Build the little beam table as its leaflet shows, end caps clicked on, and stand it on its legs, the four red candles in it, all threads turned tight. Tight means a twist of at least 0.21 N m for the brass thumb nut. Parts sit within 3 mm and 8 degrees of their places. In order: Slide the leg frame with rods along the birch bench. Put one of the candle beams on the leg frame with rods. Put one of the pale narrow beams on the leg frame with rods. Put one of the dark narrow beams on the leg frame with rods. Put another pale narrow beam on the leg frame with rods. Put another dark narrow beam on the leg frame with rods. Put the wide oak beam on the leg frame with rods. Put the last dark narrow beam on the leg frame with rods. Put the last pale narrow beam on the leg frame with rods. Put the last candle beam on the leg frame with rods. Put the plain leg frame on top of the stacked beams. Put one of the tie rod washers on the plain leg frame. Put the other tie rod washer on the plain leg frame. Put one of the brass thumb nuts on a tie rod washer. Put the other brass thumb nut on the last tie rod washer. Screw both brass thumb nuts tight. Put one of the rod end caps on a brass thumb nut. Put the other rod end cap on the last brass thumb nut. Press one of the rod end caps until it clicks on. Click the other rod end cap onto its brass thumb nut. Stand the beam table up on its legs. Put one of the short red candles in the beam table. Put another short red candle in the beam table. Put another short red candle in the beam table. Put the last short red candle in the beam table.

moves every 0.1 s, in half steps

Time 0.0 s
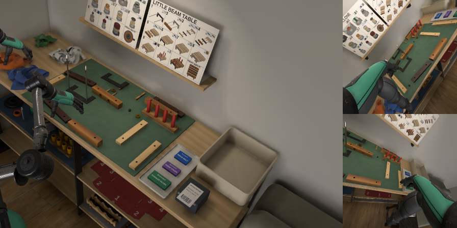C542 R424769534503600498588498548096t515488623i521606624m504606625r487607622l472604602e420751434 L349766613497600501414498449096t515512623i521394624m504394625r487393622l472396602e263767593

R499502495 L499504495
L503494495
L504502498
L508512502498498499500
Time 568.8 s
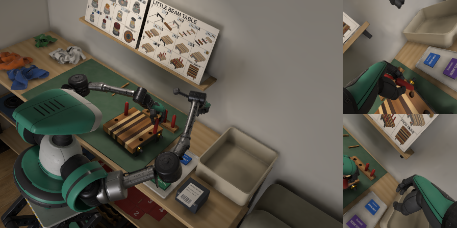C542 R569775556500600500542500591026t515526625i524568626m507567625r490540566l479539560e535753458 L526810576500600500413500451013t515469624i523440625m506441625r490457556l478458551e426779594

hold
L495500501
L487500502501500498500
L481500505
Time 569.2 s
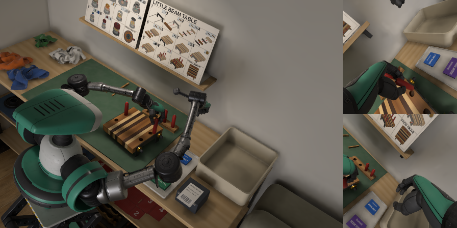C542 R569775556500600500542500591026t515526625i524568626m507567625r490540566l479539560e535753458 L525810576501600500413501451013t515469624i523440625m506441625r490457556l478458551e425779594

L478500506502500497500
L478504506
L481506505
L487508502
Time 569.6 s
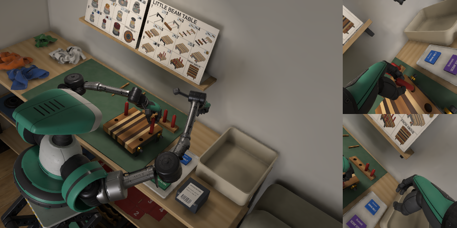C542 R569775556500600500542500591026t515526625i524568626m507567625r490540566l479539560e535753458 L521811577502600501413502451013t515469624i523440625m506441625r490457556l478458551e421780596

L494508503501500498500
hold
hold
L498498499
hold
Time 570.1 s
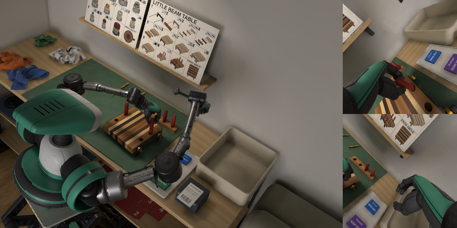C542 R569775556500600500542500591026t515526625i524568626m507567625r490540566l479539560e535753458 L521812578503600501413503451013t515469624i523440625m506441625r490457556l478458551e420780597

hold
hold
L501500498
L501502498
L499506497
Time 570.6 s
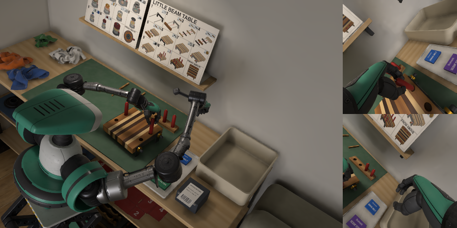C542 R569775556500600500542500591026t515526625i524568626m507567625r490540566l479539560e535753458 L521812577503600501413503451013t515469624i523440625m506441625r490457556l478458551e420780597

L498508499
L498508499
L500508500
hold
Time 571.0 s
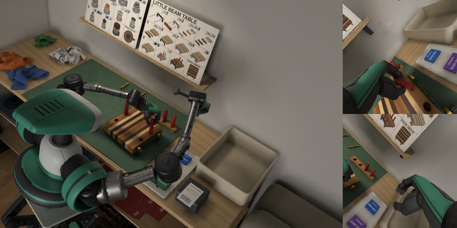C542 R569775556500600500542500591026t515526625i524568626m507567625r490540566l479539560e535753458 L521814577503600501413503451013t515469624i523440625m506441625r490457556l478458551e419781597

Lt501487496i499510496m500502499
hold
hold
L500500500
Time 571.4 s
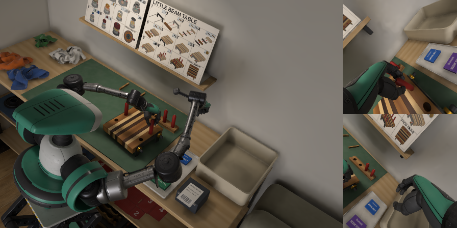C542 R569775556500600500542500591026t515526625i524568626m507567625r490540566l479539560e535753458 L521814577503600501413503451013t514468624i524441625m506440625r490457556l478458551e419781597

L500504500
L500510500
L500514500
L500514500e497498501
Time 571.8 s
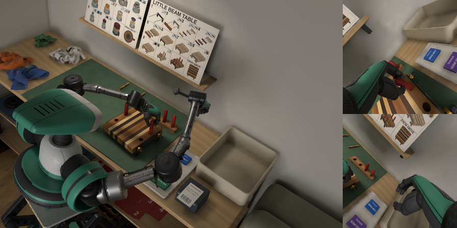C542 R569775556500600500542500591026t515526625i524568626m507567625r490540566l479539560e535753458 L521817577503600501413503451013t514468624i524441625m506440625r490457556l478458551e419782597

L500514500
L500510500
L500508500
hold
Lt503486496i497510497m500504499
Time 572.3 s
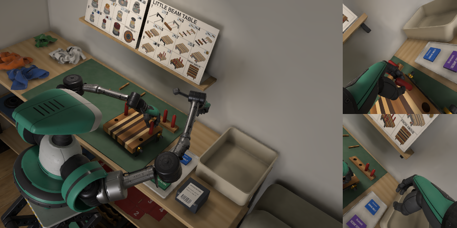C542 R569775556500600500542500591026t515526625i524568626m507567625r490540566l479539560e535753458 L521818577503600501413503451013t514468624i524441625m506440625r490457556l478458551e419782597

Lt504484495i497511496m500505498
Lt504482494i497513495m499506498
hold
Lt502491498i499507498m500503499
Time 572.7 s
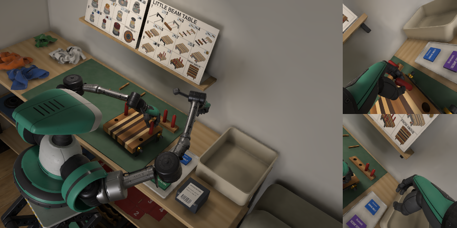C542 R569775556500600500542500591026t515526625i524568626m507567625r490540566l479539560e535753458 L521818577503600501413503451013t514468624i524441625m506441625r490457556l478458551e419782597

Lt500501500i500499500m501500500
Lm501499500
Lt500501500i500498500m500498500
Lt500501500i500498500m500497500
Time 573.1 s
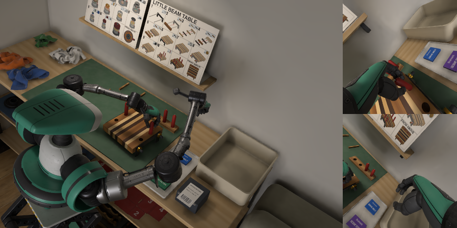C542 R569775556500600500542500591026t515526625i524568626m507567625r490540566l479539560e535753458 L521819577503600501413503451016t514471624i524439625m506440625r490457556l478458551e419782597

Lt500502500i500497500m500496500
L498500499t501506500i500494500m500493500r500501504l501502502
Lt501505500l500501503
Lt501502500r500502507l501502506
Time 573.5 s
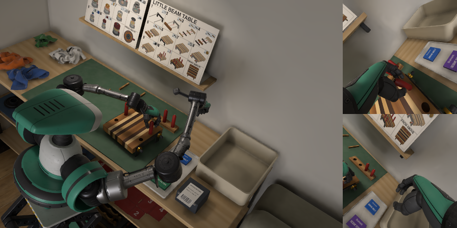C542 R569775556500600500542500591026t515526625i524568626m507567625r490540566l479539560e535753458 L521819577503600501413503451027t515475624i524433625m506433625r490458559l478460553e419782597

Ll500500504
Lr500500504l500501502
Lr500500502l500500502
Lr500500502
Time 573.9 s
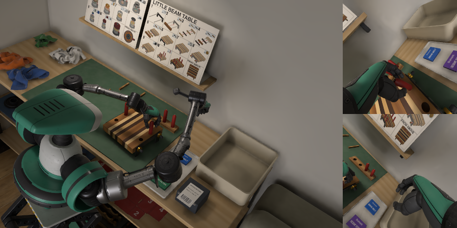C542 R569775556500600500542500591026t515526625i524568626m507567625r490540566l479539560e535753458 L521819577503600501413503451028t515475624i524432625m506432625r490459564l478460558e419782597

hold
Lr500500502l500500501
L500496500
L500484500
L500466500l501500501
L498448499r500501500
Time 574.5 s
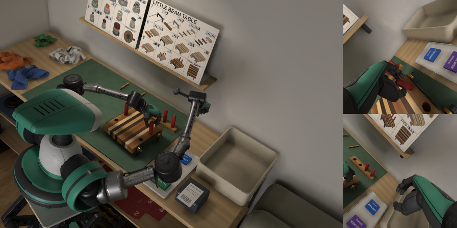C542 R569775556500600500542500591026t515526625i524568626m507567625r490540566l479539560e535753458 L521816577503600501413503451028t515475624i524432625m506432625r490459566l478460559e419781597

L500438500t500503500i500497500m500497500
L506444513500498500500t500506500i500493500m500494500l500501500
L515456530499496502500
L524472554499490502500
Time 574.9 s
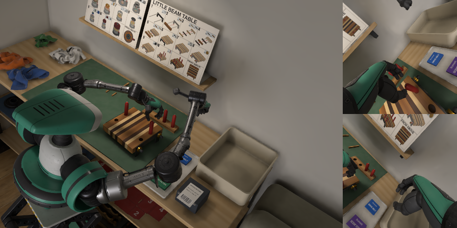C542 R569775556500600500542500591026t515526625i524568626m507567625r490540566l479539560e535753458 L522805580502600501414503450038t515479624i524427625m506427625r490460566l479461559e421777596

L532484575499484502500
L536506596499476502500e524492491
L537526606499472502500e528498489
L537548610500470500500e534508485
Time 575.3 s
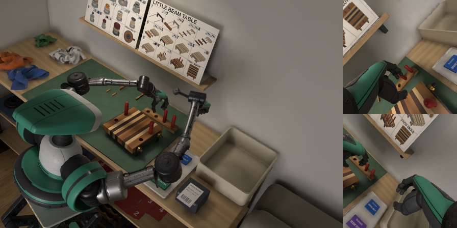C542 R569776556500600500542500591026t515526625i524568626m507567625r490540566l479539560e535753458 L529805597501600500422500438040t515480624i524425625m506426625r490460566l479461559e426776594

L540560605502470501500
L540560589502474501500
L539550567500482500500
L532534544500490500500
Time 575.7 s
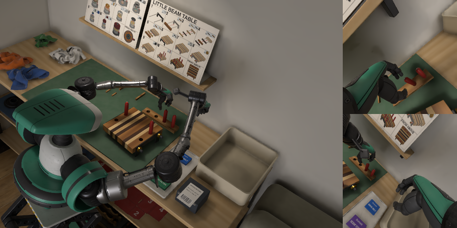C542 R569775556500600500542500591026t515526625i524568626m507567625r490540566l479539560e535753458 L537816615499600499433499425040t515480624i524425625m506426625r490460566l479461559e436778589

L524520526
L514508511503498499500
hold
L500500500
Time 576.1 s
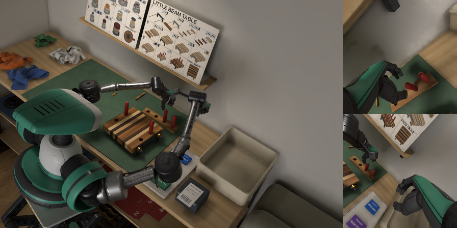C542 R569775556500600500542500591026t515526625i524568626m507567625r490540566l479539560e535753458 L540819619499600500435499424040t515480624i524425625m506426625r490460566l479461559e440779586

hold
hold
hold
L499510497
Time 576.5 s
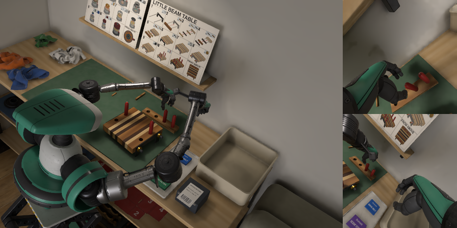C542 R569775556500600500542500591026t515526625i524568626m507567625r490540566l479539560e535753458 L540819619499600500435500424040t515480624i524425625m506426625r490460566l479461559e440779586

L499524497498500499500
L499538497
L500544500
L500544500
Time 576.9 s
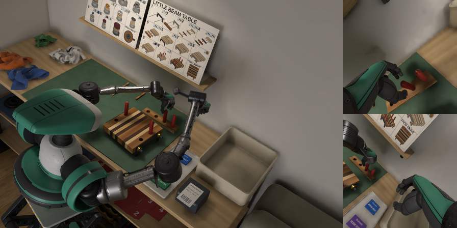C542 R569775556500600500542500591026t515526625i524568626m507567625r490540566l479539560e535753458 L540827619500600499435499424040t515480624i524425625m506426625r490460566l479461559e440782586

L500542500
L501530498
L498520499
L498510499
